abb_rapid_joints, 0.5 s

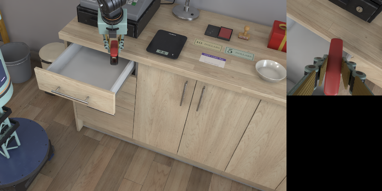R joints -22 38 124 54 27 37, 562 344 981, -13 34 -93, 91 41 2, 34. Torso joints 221. Camera 1060 -704 1844, -21 67 -71, 93 37 7
MoveAbsJ [-21.6,38.3,124.5,53.5,27.2,36.9], vmax, fine, tool0;
g_MoveTo 33.9;
Set_torso [220.6];

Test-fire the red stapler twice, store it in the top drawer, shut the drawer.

MoveAbsJ [-21.2,36.9,133.4,59.3,24.7,23.5], vmax, fine, tool0;
g_MoveTo 24.8;
